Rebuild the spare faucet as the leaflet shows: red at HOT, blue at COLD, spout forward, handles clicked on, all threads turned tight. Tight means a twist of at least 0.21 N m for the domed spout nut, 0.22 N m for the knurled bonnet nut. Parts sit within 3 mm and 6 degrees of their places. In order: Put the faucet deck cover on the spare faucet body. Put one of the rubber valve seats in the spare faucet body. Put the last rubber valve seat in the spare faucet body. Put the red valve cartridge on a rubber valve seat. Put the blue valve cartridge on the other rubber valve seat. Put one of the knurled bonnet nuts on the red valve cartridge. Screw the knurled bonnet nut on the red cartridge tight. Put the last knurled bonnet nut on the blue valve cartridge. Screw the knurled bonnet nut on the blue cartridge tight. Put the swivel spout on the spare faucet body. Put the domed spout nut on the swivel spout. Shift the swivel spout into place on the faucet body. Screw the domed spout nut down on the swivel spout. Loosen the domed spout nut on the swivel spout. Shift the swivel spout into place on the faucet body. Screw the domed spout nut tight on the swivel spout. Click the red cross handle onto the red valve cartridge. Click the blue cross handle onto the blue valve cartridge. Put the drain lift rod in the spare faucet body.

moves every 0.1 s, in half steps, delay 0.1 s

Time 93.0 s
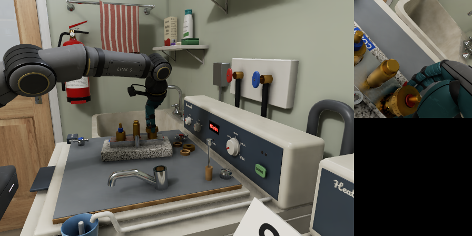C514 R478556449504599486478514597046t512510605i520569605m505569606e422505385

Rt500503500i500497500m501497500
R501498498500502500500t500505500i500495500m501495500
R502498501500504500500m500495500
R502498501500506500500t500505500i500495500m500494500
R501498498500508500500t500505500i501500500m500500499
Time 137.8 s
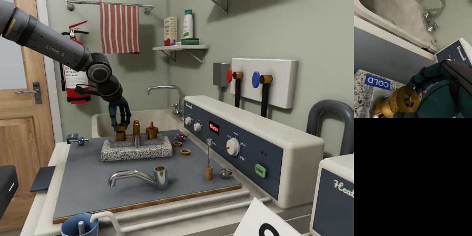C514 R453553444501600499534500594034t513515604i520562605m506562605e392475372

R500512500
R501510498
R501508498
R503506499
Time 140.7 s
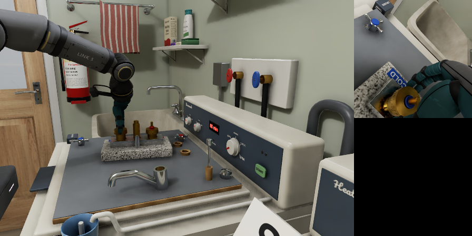C514 R453555445505599487469514594047t513510604i520569605m506569606e408486373

R499502496499346502500
R500502494500348500500
R499502496500348500500
R499502496497354501500
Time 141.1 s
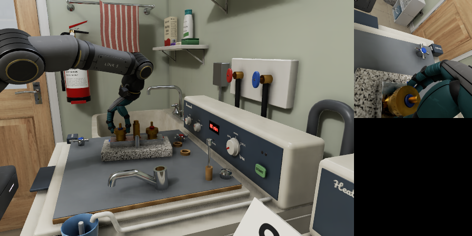C514 R453555444513599495409514540047t513510604i520569605m506568606e419499382

R499500497497392501500
hold
R500498500498474499500t499499500
hold
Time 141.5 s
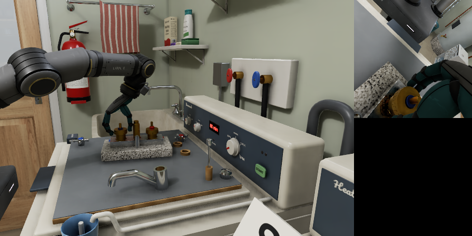C514 R453556444513599504404514477046t514511604i520569605m506568606e420507392

Rt498499500
Rt498498500
R501500498t499503500i500497500m500497500
R501500498500502500500t500505500i500495500m500495500
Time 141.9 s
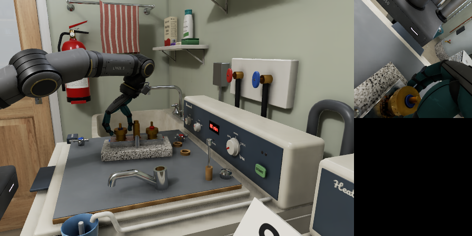C514 R453556444513599504405514473046t512511604i520569605m506568606e420507393

R501500498500504500500i500495500m500494500
R500500500500506500500t501504500i500495500m500494500
R500498500500508500500t500499500i500498500m500500499
R500498500500514500500t501505500i500498500m500497499
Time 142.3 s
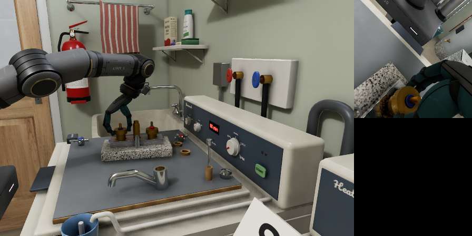C514 R453556444513599504404514475038t512514605i520564605m506564606e420507393

R503500499500526500500t501511498i499496499m500494498
R502500501500558500500t501514498i499494499m499493498
R502500501500592500500t501510498i499495499m499494498
R502498501500616500500
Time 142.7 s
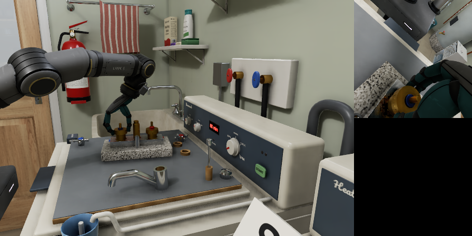C514 R453556445514599501402514488036t512516604i520564605m506564605e420506392

R502498501502628501500t501511498i499494499m500494499
R502498501502634501500t501512498i499493499m500493499
R502500501502636501500t501513498
R503500499502636501500t500513497m500493498
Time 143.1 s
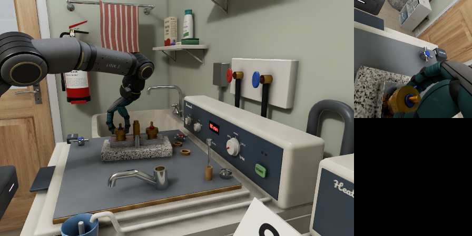C514 R453556445512599493415514550036t513516604i520564605m505564605e418498381

R504500499502636501500
R504500499500634500500t500514497
R505500498500634500500
R505500498501634498500
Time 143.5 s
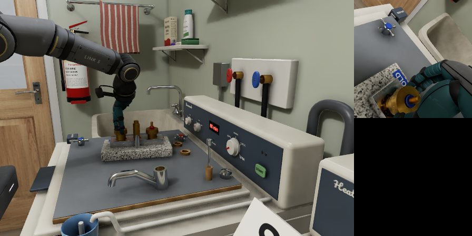C514 R453556445504599486471514595036t512515604i520564605m505563605e408486374

R505498498501628498500
R505498498503594499500
R503498497503554499500
R503498497
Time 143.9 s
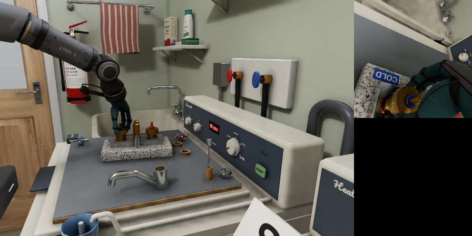C514 R453556445495599486537515592036t512515604i520564605m505563605e395477376

hold
hold
hold
R503498499500498500500t501510498i500495499m500495499
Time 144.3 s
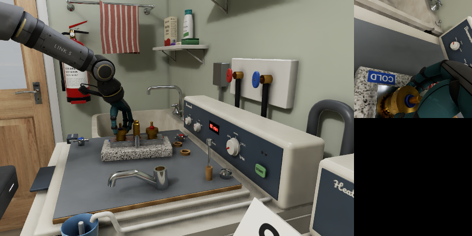C514 R453556445494599488546514588036t512516604i520564605m505563605e393476377

R503498499500494500500t500504500i500498500m500498500
R503498499500486500500t500499500i500501500m500501500
R503500499499472502500t500499500m500501500
R501500498499440502500t499498500i499502500m500502500
R498500499499408502500t499498500i500503500m500503500
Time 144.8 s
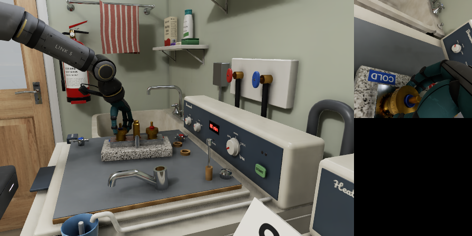C514 R453556445495599487540514590039t513514604i520565605m505564605e394477376

R498500499500382500500t499497500i500504500m500503500
R498498499502370501500t500497500i500502500
R499498497502366501500
R499498497502366501500m500501500
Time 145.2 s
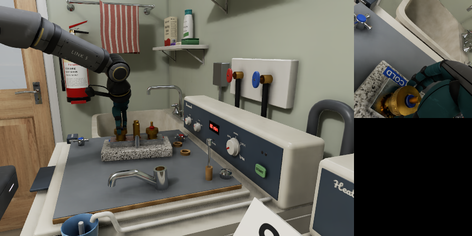C514 R453556445502599485487515598045t512511604i520569605m505567605e405483374

R499500497502366501500
R499500496500366500500
R499500496499366502500
R499500496499366502500
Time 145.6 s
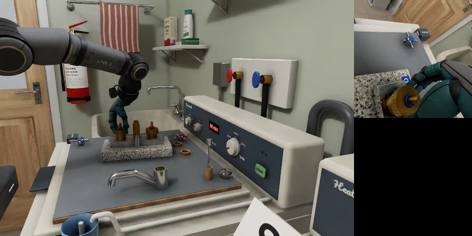C514 R453556445511599491424514564046t512510604i520568605m505568605e416495378

R499500496499366502500
R499500496498372499500t501500500
R499500497498406499500
R498498499498446499500
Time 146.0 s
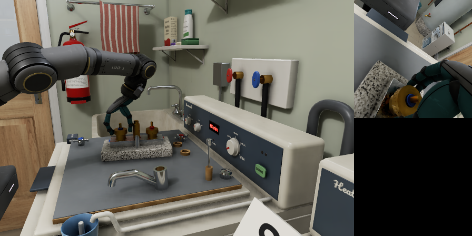C514 R453556444514599501401514497046t512510604i520568605m505568605e420505390

Rt499499500
hold
hold
hold
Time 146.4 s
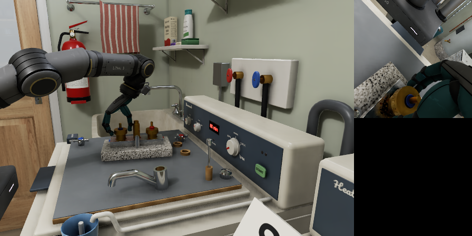C514 R453556444513599504404514474045t513511605i520568605m505568605e419507393

R501500498t500503500i500497500m500497500
R501500498500504500500t500505500i500495500m500495500
Ri500495500m500495500
R501500498500508500500t500505500i500495500m500495500
R501498498500514500500t500502500i500499500m500499500
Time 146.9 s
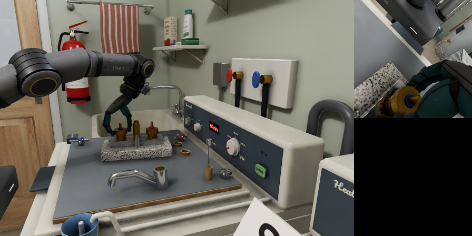C514 R453556444514599504404514475039t513514605i520565605m505565605e419507393

R503498499500528500500t501507499i500497500m500497499
R502500501500558500500t501513498i499494499m500494498
R501500503500592500500t502515497i499493499m500492498
R502498501500616500500t501509499i499495499m499495499
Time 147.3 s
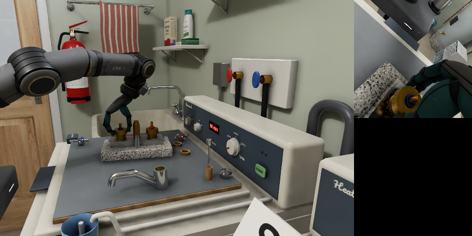C514 R453556444514599501402514488037t513515604i520564606m506564605e420506392

R502498501502628501500t501510498i499495499m499494498e485444420
R502498501502634501500t500511498i499494499m499493498
R502500501502636501500t500513497i499493499
R504498501502636501500
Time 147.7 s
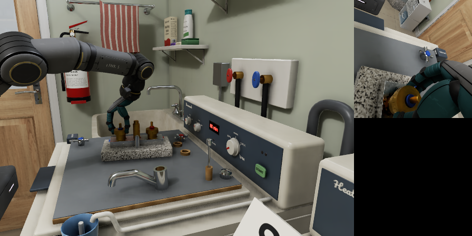C514 R453556444512599492415515550036t513516604i520564605m505564605e418498381

R504500501502634501500
R504500499502634501500
R504500499500634500500
R505500498501634498500
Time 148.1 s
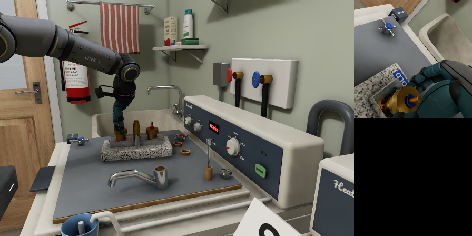C514 R453556445504599486470514594036t513516604i520563605m505564605e408486373

R507498498501628498500
R505498498503594499500t500508499i500496500m500496500
R505498498503554499500
Ri500496499m500496499
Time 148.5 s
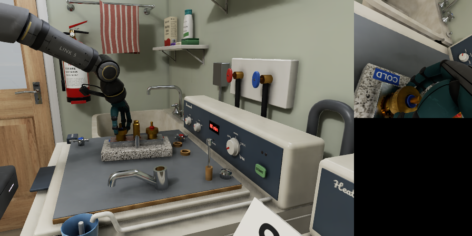C514 R453556445495599486536515592036t513515604i520563605m505564605e395477376

R503498497500508500500m500495499
Rt500511498i499495499
Rt500512498m500494499
Rt500514497i499494499m500493498
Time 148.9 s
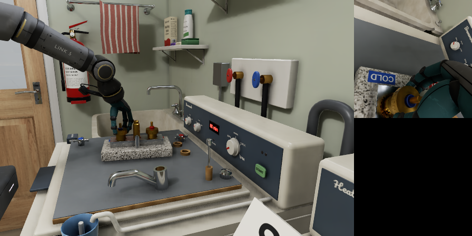C514 R453556445494599488546514588036t513515604i520563605m505564605e393477376

Rt500510498i499495499m500495498
R503500499500498500500t500503500i500498500m500498500
R503500499500494500500t500499500i500501500m500501500
R503498499500486500500t500498500i500501500m500501500
R503500499500472500500t500498500i500502500m500502500
R500500500500440500500t500498500i500503500m500503500
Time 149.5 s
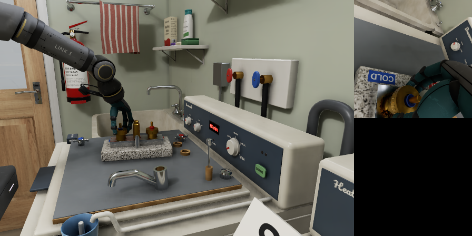C514 R453556445494599488544514589039t513514604i521565605m506565605e394477376

R498500499500408500500t500497500i500503500m500503500
R498500499499382502500
R498498499500370500500
R501498498502366501500t499499500
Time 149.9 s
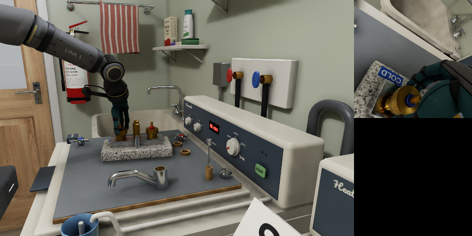C514 R453556445500599485505515599045t513511604i521568605m506568605e401481374

R499498497502366501500
R499500496501366503500i499500500
R499500496499366502500
R499500496499366502500
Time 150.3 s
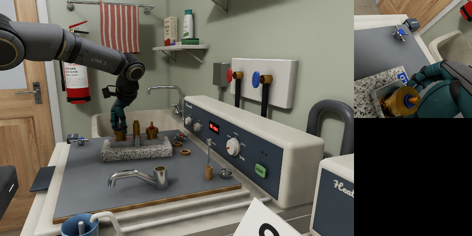C514 R453556445509599489437514576046t513510604i520568605m506568605e414492376

R499500496500366500500
R499500496500366500500
R499500497498372499500
R499500497497406501500
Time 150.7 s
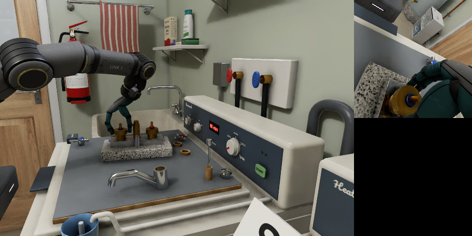C514 R453556444514599499402514514046t512510604i520568605m506568605e420503386

R498500499497446501500
hold
hold
Rt500499500
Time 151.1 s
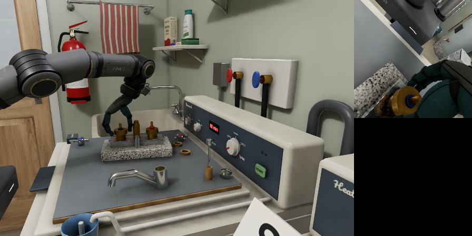C514 R453556444513599504404513475045t513511604i520568605m506568605e420507394

R501498498
Rt500503500i500497500m500497500
Rt500505500i500495500m500495500
R501498498501504498500m500495500
Rt500505500i500495500m500495500
